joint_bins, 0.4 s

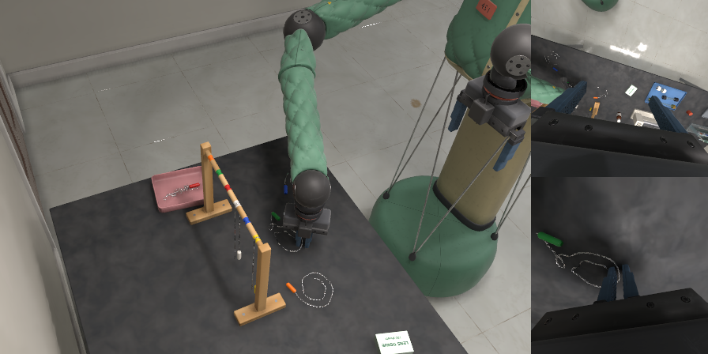R joints 76 6 -94 69 -101 79 -166, 849 168 12, 0 0 -100, -77 64 0, 12. L joints 120 67 -102 117 -73 99 -129, 638 376 449, 0 0 -100, 0 100 0, 110. Torso joints 710. Camera 1383 794 1145, -37 -57 -74, -86 50 4

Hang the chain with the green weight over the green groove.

128 128 128 128 128 128 128 18 128 128 128 128 128 128 128 255 128
